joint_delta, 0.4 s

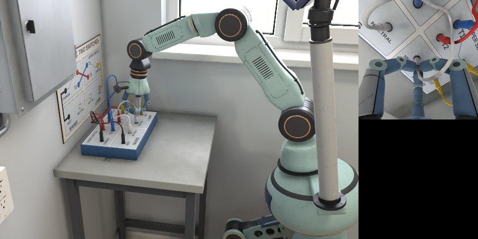R joints 11 21 83 7 59 54, 544 -88 878, 10 5 -99, 36 -93 -1, 6, tips 0 -12 132, 10 5 132, -10 6 133. Torso joints 108. Base. Camera 167 1156 1465, 15 -89 -43, -99 -17 1

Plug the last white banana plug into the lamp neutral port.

R500510510501482498494t500504498i494497496m506497496
